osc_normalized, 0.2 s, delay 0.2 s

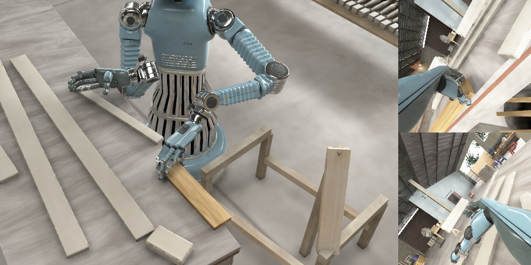R 508 -263 932, 98 -18 4, -18 -98 0, 108, tips 16 23 126, 25 155 127, 7 155 127, -11 156 122, -28 156 103. L 685 81 774, 23 23 -95, -71 71 0, 66, tips 15 -72 128, 25 -154 128, 7 -154 130, -13 -175 116, -32 -164 95. Camera 1788 260 2022, -71 -7 -70, -12 99 3

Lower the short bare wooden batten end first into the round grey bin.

[0.000, 0.000, 0.000, 0.000, 0.000, 0.000, -1.00, 0.000, 0.000, 0.000, 0.000, 0.000, 0.000, 0.000, 0.000, 0.000, 0.000, 0.000, 0.000, 0.000, 0.000, 0.000, 0.000, 0.003, 0.036, -0.023, 0.018, 0.001, 0.07, 0.002, -0.023, -0.011, 0.000, 0.000, 0.000, 0.000, 0.000, 0.000, 0.000, 0.000, 0.000, 0.000, 0.000, 0.000]
